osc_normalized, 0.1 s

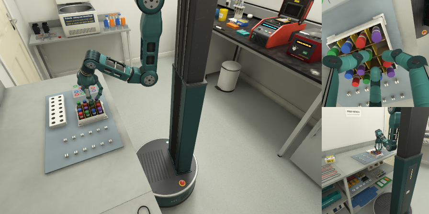R 388 -46 100, -1 2 -100, -75 66 2, 26, tips 0 -21 152, 19 11 153, -19 11 153. Base. Camera 238 793 705, -19 -73 -65, -97 25 0

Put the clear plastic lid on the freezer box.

[0.058, -0.143, 0.000, -0.001, 0.000, -0.030, 0.65, 0.000, 0.000, 0.000, 0.000, 0.000, 0.000, 0.000, 0.000, 0.000, 0.000, 0.000, 0.000]
